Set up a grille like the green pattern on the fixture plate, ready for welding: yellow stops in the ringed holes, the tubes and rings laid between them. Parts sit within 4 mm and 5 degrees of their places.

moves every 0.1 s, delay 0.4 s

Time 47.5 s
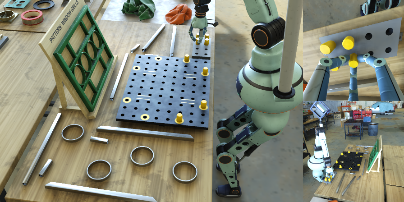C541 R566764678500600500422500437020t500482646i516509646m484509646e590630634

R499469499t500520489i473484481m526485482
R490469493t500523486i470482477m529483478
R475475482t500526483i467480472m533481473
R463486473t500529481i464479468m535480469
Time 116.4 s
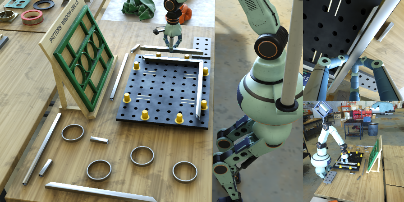C541 R526746625500600500514500599011t500479646i506508642m494508642e580625589

B500537500
B500539500
B500539500
B500540500
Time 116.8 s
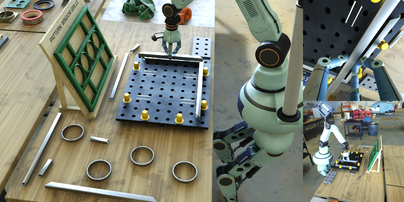C541 R524746612500600500514500599011t500479646i506508642m494508642e578625578

B500539499
B500540499
B500540500
B500539500
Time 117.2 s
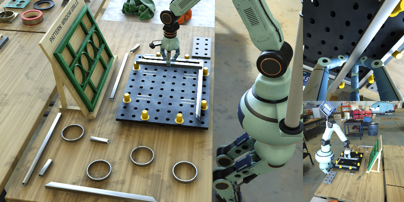C541 R521746593500600500514500599011t500479646i506508642m494508642e575625557

B500538500
B500538500
B500536500
B500535500
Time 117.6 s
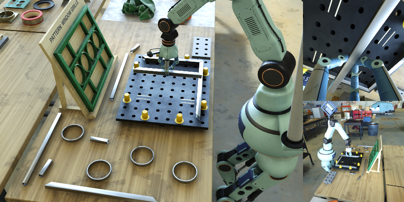C541 R518746576500600500514500599011t500479646i506508642m494508642e573625540

B501533500
B501532499
B500530499
B500529500
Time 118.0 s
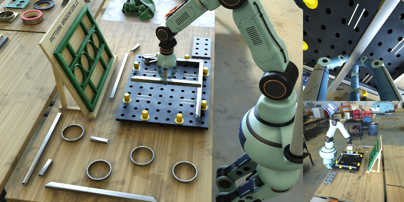C541 R516746560500600500514500599011t500479646i506508642m494508642e570625524

B500527500
B500524500
B500521500
B500519500
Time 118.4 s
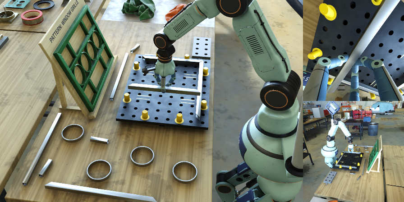C541 R514746548500600500515500599011t500479646i506508642m494508642e569625514

B500517500
B500514500
B500511500
B500509500
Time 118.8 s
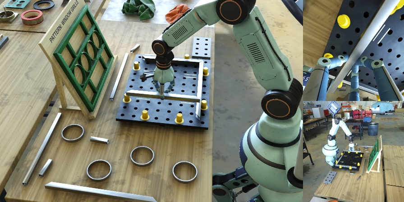C541 R512746537500600500514500599011t500479646i506508642m494508642e567625503

B500506500
hold
hold
hold
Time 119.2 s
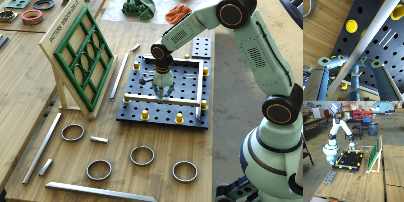C541 R511746531500600500515500599011t500479646i506508642m494508642e566625497

hold
hold
R499505497
R498511495
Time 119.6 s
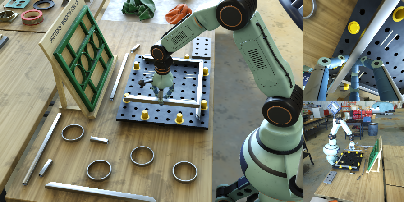C541 R511746530500600500514500599011t500479646i506508642m494508642e566625496

R499513495
R500512497
R500507499
hold
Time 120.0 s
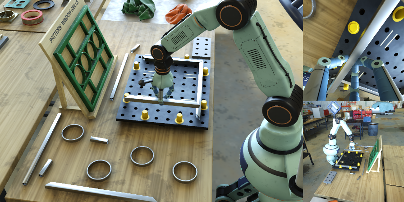C541 R511747529500600500514500599011t500479646i506508642m494508642e565625496

hold
hold
R500500500499499500500
R500502502497499500500
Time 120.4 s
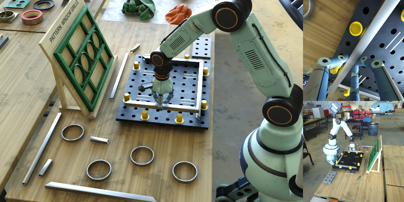C541 R511752528500600500515500599011t500479646i506508642m494508642e563627497

R500503502497500500500
R500504501
R501505500
R501505500
R500504500
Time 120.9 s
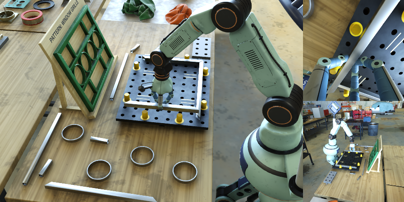C541 R511752528500600498514502599011t500479646i506508642m494508642e562628497

R500504500
R500505500
R500505500
R500505500
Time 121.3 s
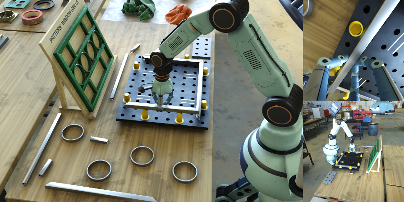C541 R511755529500600497514503599011t500479646i506508642m494508642e561629499

R500505500
R500505500
R500504500
R501504500
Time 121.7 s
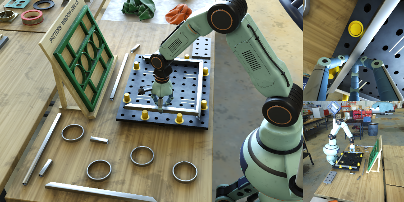C541 R511757529500600497514503599011t500479646i506508642m494508642e560630499

R501505500
R501504499
R502502497
R503501496
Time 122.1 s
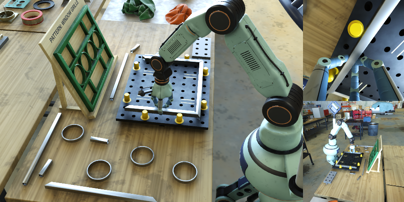C541 R511760529500600497514503599011t500479646i506508642m494508642e558631500

R504500497
R503500498
hold
hold
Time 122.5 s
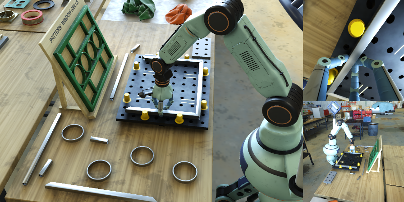C541 R511761528500600497514503599011t500479646i506508642m494508642e558632500

hold
R501500499t500531481i492481490m508481491
Rt500511495i497494497m503494497
Rt500499500i501500500m499500500
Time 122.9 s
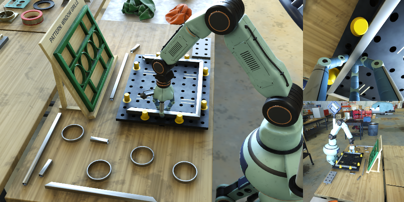C541 R512762527500600497514503599011t500479646i506508642m494508642e558631500

Rt500497500i503501500m497501500
Rt500495500i504502500m496502500
Rt500489500i517506503m483506503
Ri521507503m479508503
Rt500497500i518505503m482506503
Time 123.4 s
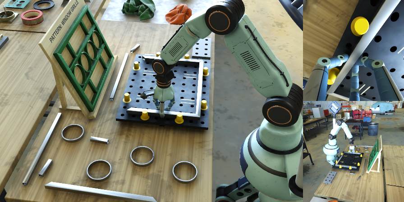C541 R512762527500600497514503599015t500477646i507509642m493509642e558631500

Ri508502502m492502502
hold
Ri499500501
hold
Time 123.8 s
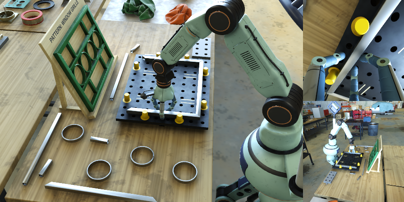C541 R512762527500600497514503599046t500467646i525515645m475516645e558631500

R499499500
R499492500
R499484499
R495474492
R489469482
R480476468
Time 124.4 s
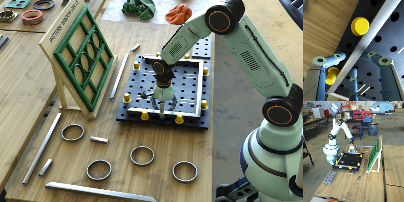C541 R512761527500600497514503599046t500469646i527516647m473516647e559631499

R472488456
R468496451500501499500
R467499448
R468500448
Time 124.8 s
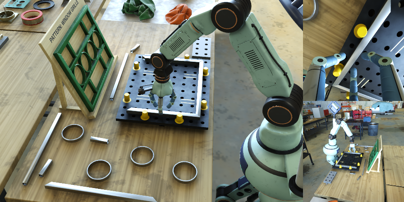C541 R510751523499600497514503599046t500469646i527516647m473516647e563627495

R468500448500500501500
R468500448
R467500448
R467500448500501500500
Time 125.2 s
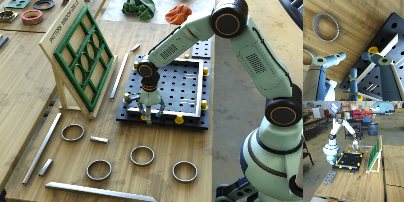C541 R497748503501600498515502599046t500469646i527516647m473516647e559627487

R467500448
R468500448
R468500449
R468500449500501501500
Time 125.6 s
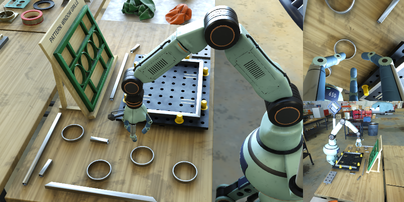C541 R483748480500600498515502599046t500469646i527516647m473516647e551632478

R467501448
R471507454
R475515460
R483524472
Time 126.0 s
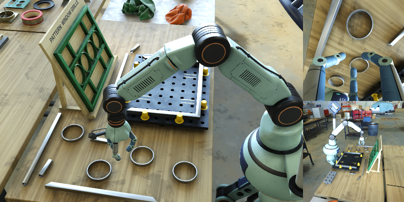C541 R469748457501600499516501599046t500469646i527516647m473516647e543641468

R491530486
R496527495500500501500
R499519499
R500509500
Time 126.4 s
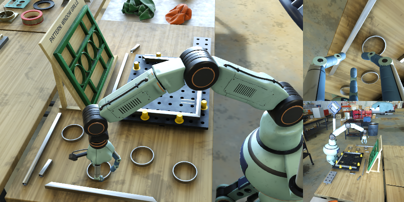C541 R457751436501600499517501599046t500469646i527516647m473516647e534655457

hold
hold
hold
hold
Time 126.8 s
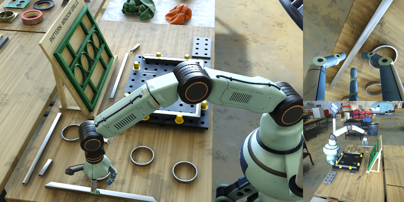C541 R454762432500600499517501599046t500469646i527516647m473516647e530664454

R499506501
R499512502
R499516501
R499516500501501500500
R500514500
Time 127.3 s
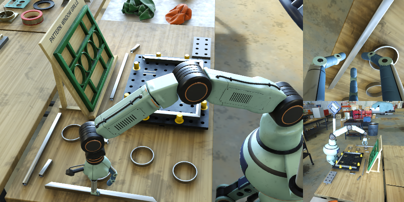C541 R454762433500600499517501599046t500469646i527516647m473516647e530663454

R500511500500500500500
hold
hold
R500500500
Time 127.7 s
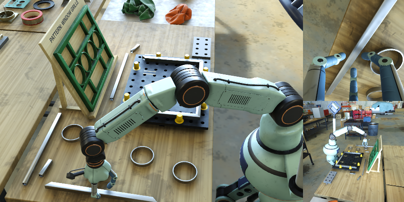C541 R454768433500600500517500598046t500469646i527516647m473516647e529667454

hold
Rt500505500i495497500m505497500
Rt500511500i490494500m510494500
Rt500511501i490494500m510494500
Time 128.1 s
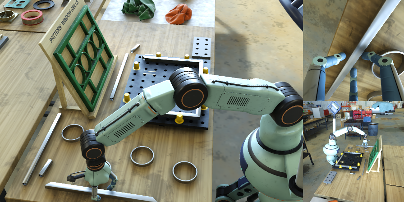C541 R454771433500600500517500598046t500469646i527516647m473516647e528669454

Rt500511501i490494500m510494500
Rt500502499i496497498m504497498
Rt500514491i482488488m518489488
Rt500526483i471481475m529481476
Rt500530480i470480473m530480474
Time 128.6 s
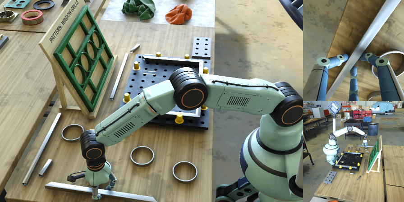C541 R454771433500600500517500598028t500478647i518511647m481511647e528669454

R500497500t500532479i480481481m519481482
R500490500t500534478i476480477m519479483
R500481500m518478483
R500470500i476479476
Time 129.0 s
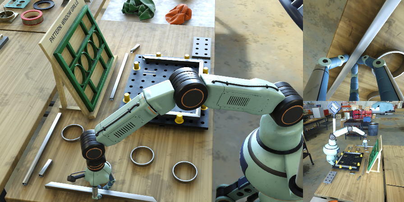C541 R454772433500600500517500598012t500479646i506509641m494509641e528669454

R500461500t500533479m525480476
R500456501
R502458505500502500500
R508468520500507500500t500532480i476479476m525480475
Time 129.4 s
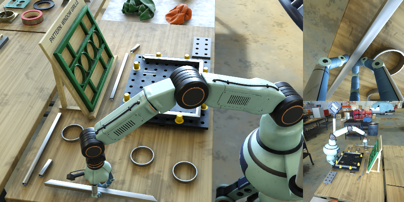C541 R454768433500600500517500599012t500480645i505509641m494509641e529667454

R514480537500512500500
R518490551500516500500
R520496557500519500500
R522499560500520499500
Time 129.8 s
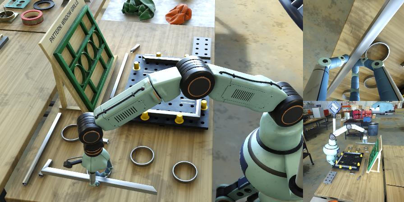C541 R454749435499600500519500598012t500480645i504509641m494509641e534655457

R522499560500520499500
R522499561500520500500
R522499560500520500500
R522499559501520499500
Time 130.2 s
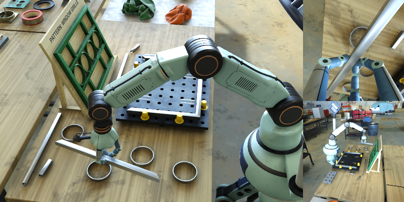C541 R461746454499600500540501592012t500480645i504509641m494509641e539646466

R522498560501520499500
R521499559500519500500
R522499561500520500500
R522499560501520500500
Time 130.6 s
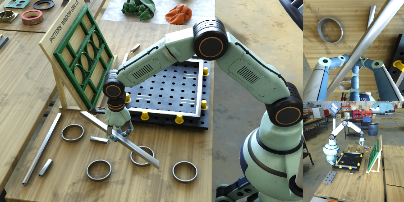C541 R472746484499600499569501573012t500480645i504509641m494509641e546637480

R522499560501520500500
R522499560500520499500
R522499560500520499500
R521499561501520500500
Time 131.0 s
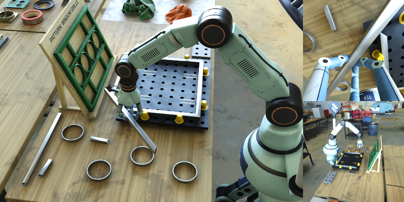C541 R480746507499600499585501553012t500480645i504509641m494509641e550635489

R521499559501519500500
R520499561501520500500
R515499561501519500500
R498499558500514500500
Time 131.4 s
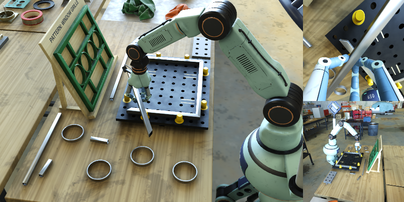C541 R490746536500600499598501521012t500480645i504509641m494509641e554636503

R480500554500509500500
R468504544501505500500
R467508532
R477512517
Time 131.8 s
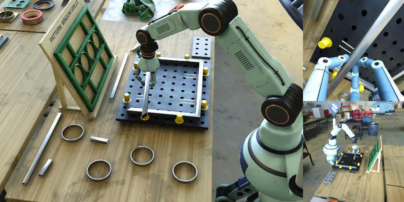C541 R497746563499600499600501492012t500480645i504509641m494509641e555643516

R490514506
R497509501
hold
hold
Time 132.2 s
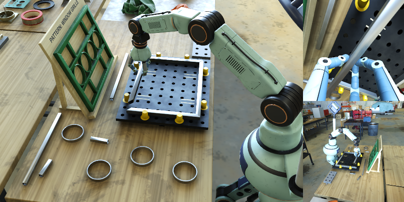C541 R486747579500600499599500486012t500480645i504509641m494509641e549659525

hold
R501499499
R501500499499498501500
R502502499499497501500
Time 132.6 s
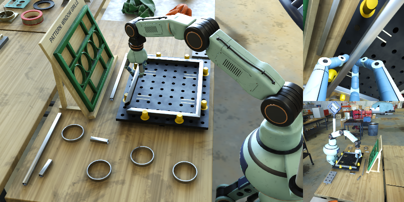C541 R483752581499600500599500486012t500480645i504509641m494509641e547665526

R502503499
R500504499
R498504499
R497504500
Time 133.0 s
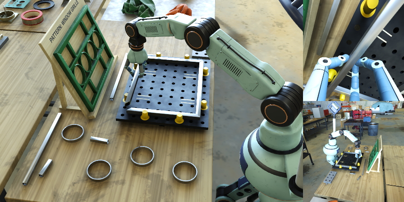C541 R484752581499600499599501487012t500480645i504509641m494509641e547664526

R497503501
R498504500
R499504500
R500504500
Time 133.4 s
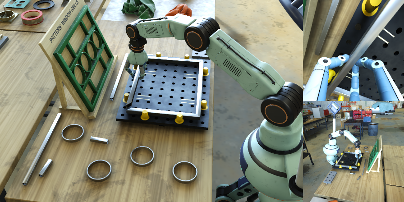C541 R484754580499600499599501489012t500480645i504509641m494509641e547665527

R500504500
R500505500
R500505500
R500504500
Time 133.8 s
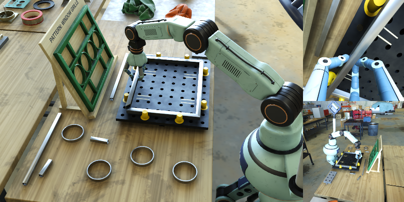C541 R483756581499600499599501489012t500480645i504509641m494509641e546667527

R500504500
R500505500
R500505500
R500504500
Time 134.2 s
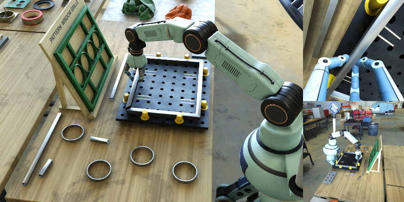C541 R483759581499600499599501489012t500480645i504509641m494509641e546668527

hold
hold
hold
R500500500t500517492i487488490m514489490
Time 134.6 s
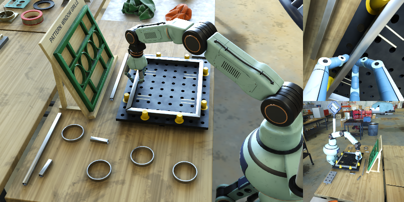C541 R483761581499600499599501489012t500480645i504509641m494509641e545669528

Rt500501500i499500500m501500500
Rt500498500i502501500m498501500
Rt500496500i503502500m497502500
Rt500492499i511504501m490504501
Rt500491500i515505503m487504503
Rt500496501i516503504m486503504
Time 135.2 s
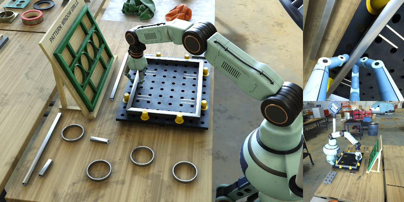C541 R483762581498600499599501489015t500478646i506511642m493511642e545669528

Rt500500501
R500495500i506500502m494500502
R500487500m497500501
R499477496500498500500
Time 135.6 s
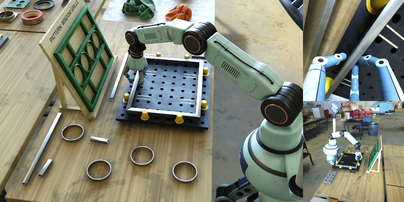C541 R483762581498600499599501489036t500469646i519515644m481514645e545670528

R497468490500495500500
R491470479500489500500
R485483467500483500500m499500500
R480494455500478500500
